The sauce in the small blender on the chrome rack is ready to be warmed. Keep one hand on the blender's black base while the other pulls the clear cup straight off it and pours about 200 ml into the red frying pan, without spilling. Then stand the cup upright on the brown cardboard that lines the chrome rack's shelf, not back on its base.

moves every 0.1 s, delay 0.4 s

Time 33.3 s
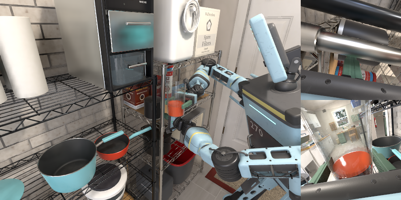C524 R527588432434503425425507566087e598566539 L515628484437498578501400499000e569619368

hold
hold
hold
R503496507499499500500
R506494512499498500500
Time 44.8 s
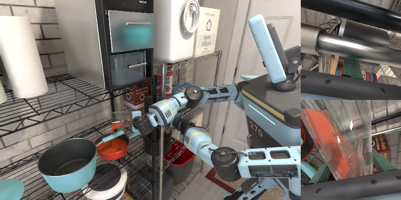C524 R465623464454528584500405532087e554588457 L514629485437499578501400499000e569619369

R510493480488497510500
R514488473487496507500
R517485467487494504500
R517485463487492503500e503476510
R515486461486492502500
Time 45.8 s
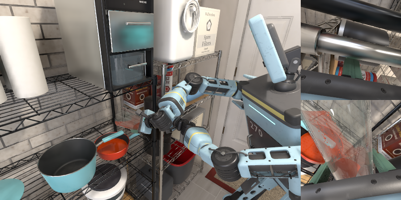C524 R475618439433544560520433571087e555573467 L514629485437498578501400499000e569619369

R484516464483493499500 L499500500
R480518465483493499500e499515486
R477520468485493499500e499517482
R477520470487493499500
R482517478490495498500
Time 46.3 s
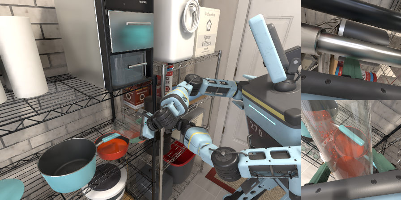C524 R474620418427559533507457590087e554574466 L514629485437498578501400499000e569620369

R488510487493497499500 L499500501
R494505494496498500500
hold
L500500500
hold
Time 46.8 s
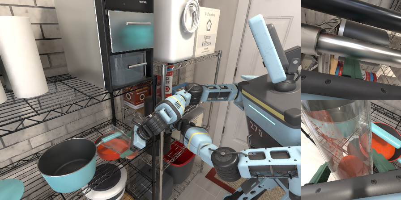C524 R464629404426567511496479598087e554583456 L514629485437498578501400499000e569620369

L499500501
hold
hold
R500496496500498502500 L503500497
R500493490499496505500 L507501492
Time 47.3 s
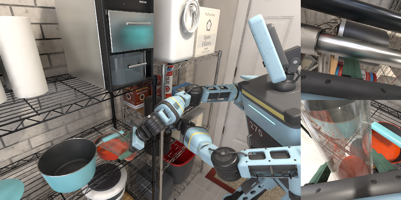C524 R463630402426567508494482598087e554585455 L514629485437498578501400499000e569620369

R500487483498493509500 L513501483
R501483478497491511500 L520501475500500500510
R503481477495489513500 L524501467500499500506e492502463
R505480478494488513500 L526503461499499499512
R507480482494488513500 L525505456498497499500
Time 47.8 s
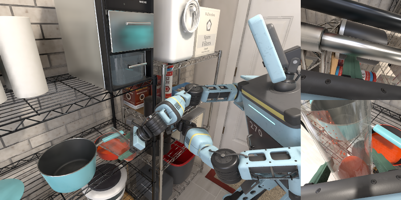C524 R463629400424565505492483598087e554584456 L515629483437498578501400499000e569620367

R509481485494487513500 L522508453498495498517
R512484488493486512500 L519511451498493497500e503506460
R515485491493486511500 L517512449497492497514e505504460
R519488496493486510500 L514512448497492497500e508505460
R524491500494485510500 L512512448497492497516e510506460
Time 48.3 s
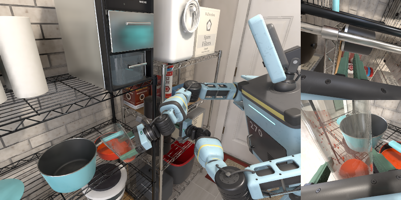C524 R466618388412543481473488596087e554582463 L529631462434501575500400500019e566622347

R531494506494485509500 L508512447497491497500e512506461
R538494513495486508500 L505513447497491497517e514504461
R542495520495487506500 L503513446498491497500e516502460
R544496524496489505500 L503513445498490497516e518501460
R544498527496490505500 L502513445498490497500e520500461
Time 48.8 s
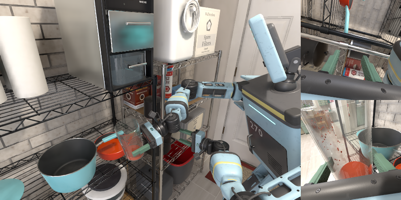C524 R477612385415523453450492586087e554585479 L537637435424508565493400505054e569625325

R543497529496491504500 L501512446498490497511e522497462
R542499531497492503500 L498510445498489496500e522494463
R540498532498492503500 L495507445498489496507e522490465
R538500535498493502500 L491507445498488496500e522488467
R535498538497495502500 L489505446498488496506e522486469
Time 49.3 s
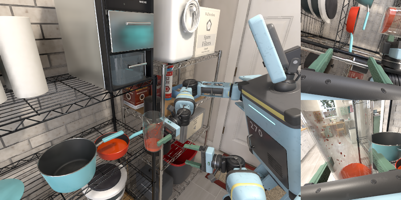C524 R498610396425511435434492575087e562592505 L539643408416515552487401507084e578626303

R531500541498497502500 L490505447498488496500e522485472
R527502544499499501500 L491504451499489497503e521485476
R521503548499502500500 L493503463499492498500e516488483
R516506550499505500500 L495503476499495498500
R512508552499508500500 L497501489500497499500
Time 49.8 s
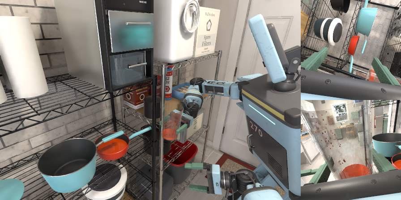C524 R521610417434503425425493565087e581597529 L535647375408524531477403507107e591620285

R510508553499510499500 L499500496
R509509553499511499500
R507509553499513500500
R505509554499514500500
R504509555499515500500
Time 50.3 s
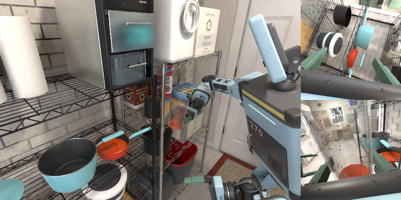C524 R531613443428502430430494571087e608597545 L533648361406527520473404505110e598615276

R502507555500517500500
R500505554500518500500
R497503552499518499500
R495502550499519499500
R494501546500519500500
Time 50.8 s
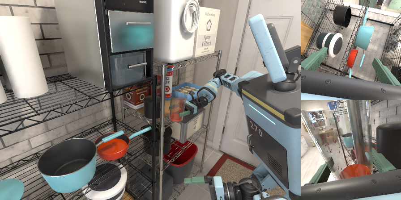C524 R534618473413502451451496587087e630588551 L533649361406527520473404505110e598615276

R493501543500519500500
R491500541500519500500e500504500
R491500539500520500500
R490500537499520500500
R490501535499519500500
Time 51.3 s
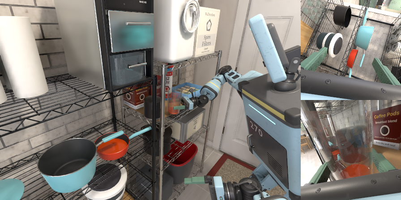C524 R531620499402503483483497598087e639581551 L533649361406527520473404506110e598615276

R489500533500518500500
R489500530500516500500
R491500522499513500500
R494499514499508500500
R497499506500504500500
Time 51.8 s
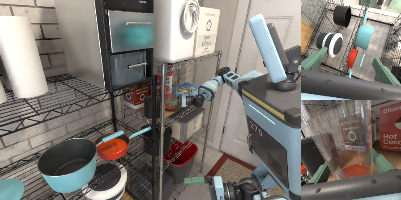C524 R525620520402503519519499598087e636584551 L533649361406527520473404506110e598615276

hold
R500500500
hold
hold
hold
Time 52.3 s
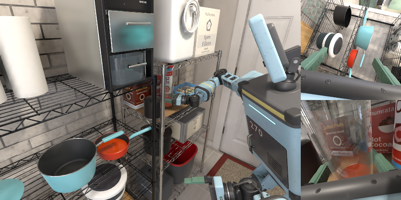C524 R521620528406503535535499594087e631587551 L533649361406527520473404505110e598615276

hold
L499501500
hold
L500500500
hold
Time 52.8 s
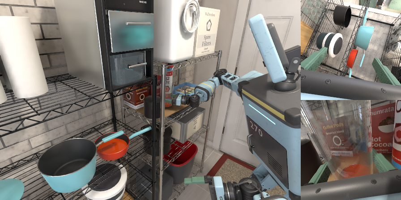C524 R521620529406503535535499594087e631587551 L533649361406527520473404506110e598615276

hold
R494500503500504500500
R488501507500508500500
R481502511500511500500
R478503513500513500500
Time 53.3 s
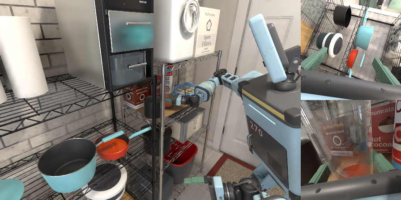C524 R521620529406503535535499594087e631587551 L533649361406527520473404505110e598615276

R480504512500510500500
R483505511500505500500
R487505509500502500500
R491506506
R494506503 L500500500
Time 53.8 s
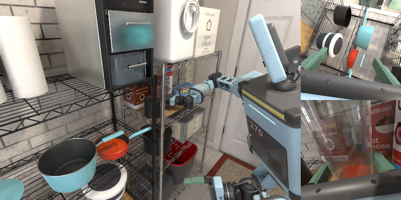C524 R513621533414503551551499586087e621593550 L533649361406527520473404506110e598615276

R497505502
R500504501
hold
R500502500500500500500
hold
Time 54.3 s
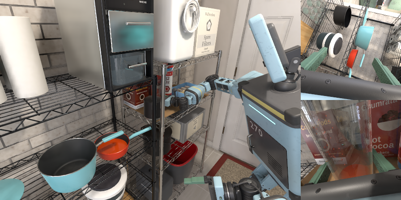C524 R507624537415503553553499585087e616597548 L533649361406527520473404506110e598615276

hold
hold
R500500500500500500500
hold
hold
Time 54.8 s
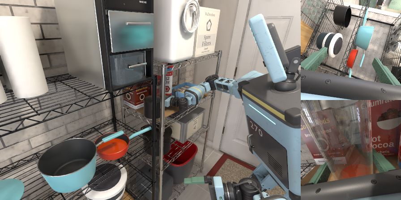C524 R507624537415503553553500585087e615597548 L533649361406527520473404505110e598615276

hold
hold
hold
hold
hold
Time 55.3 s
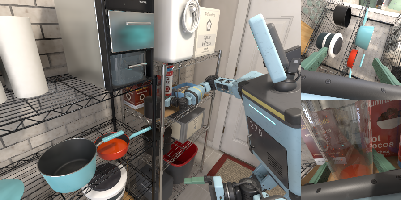C524 R507624538415503553553500585087e615597548 L533649361406527520473404505110e598615276

R500500500500500500523
hold
hold
hold
R501500500
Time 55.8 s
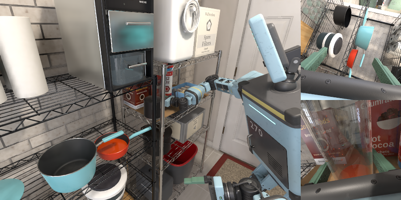C524 R507624537415503553553500585087e615597548 L533649361406527520473404505110e598615276

R505500497
R509500494
R515498492
R520496489500500499500
R524495483500499498500
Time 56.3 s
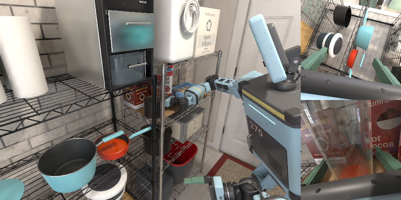C524 R507624537415503553553500585110e616597548 L533649361406527520473404506110e598615276

R525496480499498497500
R521498480496496493500
R515499483493494489495
R510500486492493487500
R507501487493493486497
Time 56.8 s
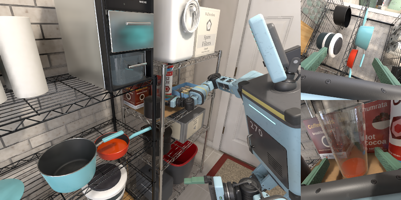C524 R517623531415505552552499585110e620595549 L533649361406527520473404505110e598615276

R506502486493493486500
R505502482493493486494
R503503474494493486500
R499504466495493487493
R495505459496495490500
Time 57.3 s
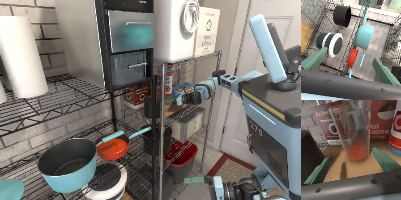C524 R524623522413529541542499591102e627589551 L533649361406527520473404505110e598615276

R493506456497496492494
R490507455498497494500e455518487
R489506458499498496497
R491505466 L500500500
R493503476
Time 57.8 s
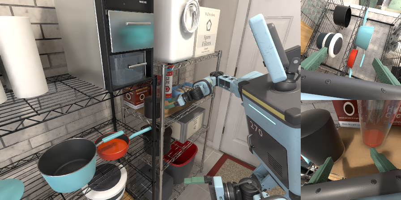C524 R524625505418551527531500595083e622590550 L533649361406527520473404506110e598615276

R497502488
hold
R500500500
hold
R499500501
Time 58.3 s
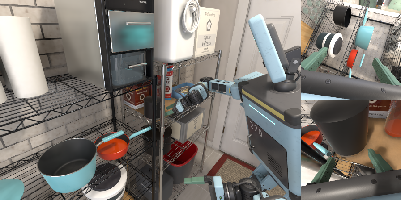C524 R520627487420555524529499596080e602599542 L533649361406527520473404505110e598615276

R495500503
R491500505
R487500506
R485499506
R487499507499499500500
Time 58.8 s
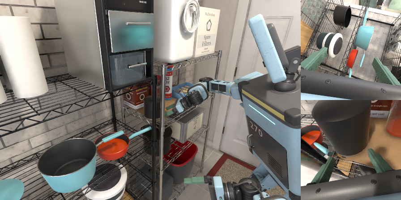C524 R520627487420555524529499596080e601599542 L533649361406527520473404505110e598615276

R489500509
R490500512500500500500
R490500515
R489500516
R489500517
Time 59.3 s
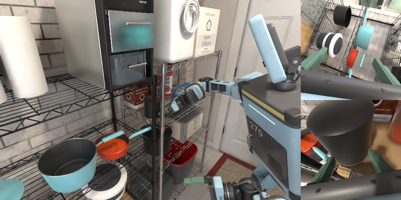C524 R513627490420555523528500596080e600599542 L533649361406527520473404505110e598615276

R489500517
R490500516
R491500515
R492500513
R495500509
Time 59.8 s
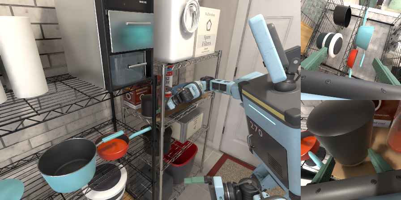C524 R508627496420555523528500596080e602598543 L533649361406527520473404505110e598615276

hold
hold
hold
R504501500
R510500498500500500505
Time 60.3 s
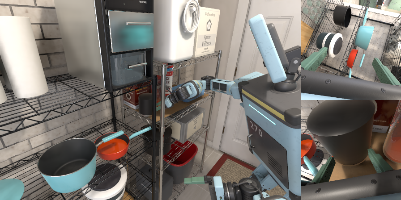C524 R504627502420555523528500596080e604597544 L533649361406527520473404505110e598615276

R521497499500497500500
R530492504500493501515
R535487510500489502500
R536484516500485502509
R536483521500484502500
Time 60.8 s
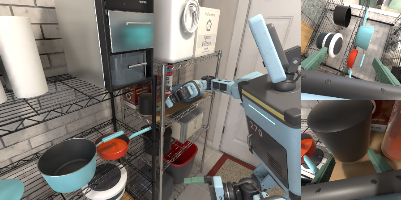C524 R507626502420555523527500596085e605597544 L533649361406527520473404506110e598615276

R535483524500485503505
R532485527500488503500e565471495
R528487532499491503500e556476490
R522489539499498504500e544478488
R518492544500504504500e535484489
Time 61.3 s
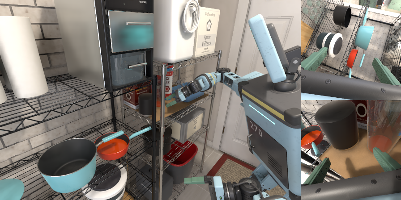C524 R526619510415552504504500600109e633584551 L533649361406527520473404505110e598615276

R515494546500510504500
R512494548500514505500
R509496547501516504500
R507497545501518503500e509517499
R505498542501518503500e504520501
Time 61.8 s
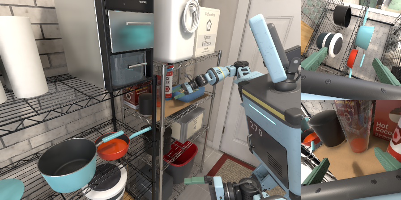C524 R539613531411546499499500600109e661571547 L533649361406527520473404505110e598615276

R504498537501517503500
R502499529501514502500
R501500519501509502500
R500499509501505501500
hold
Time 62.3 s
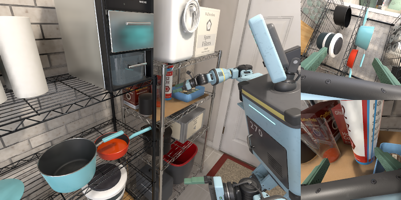C524 R543611555412539527529500596109e668577545 L533649361406527520473404506110e598615276

R500500500500500500500
hold
hold
R495500502
R489500505
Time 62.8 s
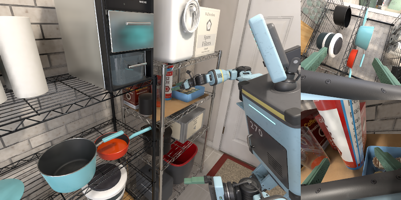C524 R543611562415537538541499591109e667580546 L533649361406527520473404505110e598615276

R481500508
R477500510e478505507
R476499510
R478499509
R483499508
